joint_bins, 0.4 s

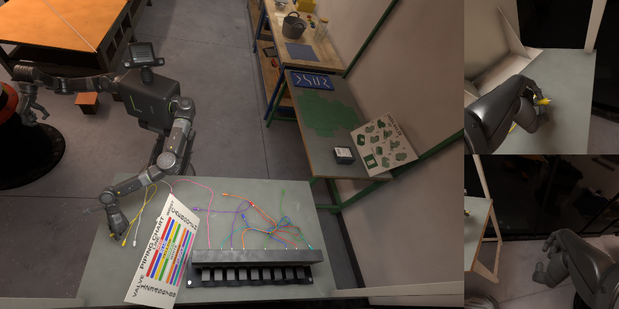R joints 24 68 21 122 82 -98 45, 372 -371 1163, 6 35 -93, 99 -17 0, 14, tips 18 26 106, 17 68 108, 6 44 74, -10 40 66, -22 40 59. L joints 80 14 -99 58 43 -74 128, 672 138 891, 32 -16 -93, -46 -89 0, 2, tips 18 -33 107, 20 -57 108, 7 -45 62, -10 -43 56, -22 -42 51. Torso joints 334. Base. Camera 796 610 2057, -58 -6 -81, -31 94 15

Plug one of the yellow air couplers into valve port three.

127 128 128 128 128 128 128 39 128 128 128 128 128 128 128 128 128 128 128 128 128 128 128 152 167 129 215 121 106 157 1 129 127 127 128 129 127 128 128 128 128 128 128 128 128 128 129 128 128 128
